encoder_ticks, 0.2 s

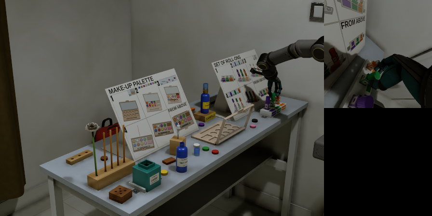R joints -25 38 -34 86 -19 67 104, 514 -102 92, 0 0 -100, -18 -98 0, 29, tips 13 18 104, 18 60 106, 4 60 105. Torso joints 439. Base. Camera -389 1744 739, 63 -70 -34, -74 -67 0
1767,2475,1666,3022,1836,2814,3235,29,13,18,104,18,60,106,4,60,105,439,0,0,2048

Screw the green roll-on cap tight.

1758,2313,1683,3247,1686,2499,2992,30,13,18,104,18,61,105,4,60,105,439,0,0,2048
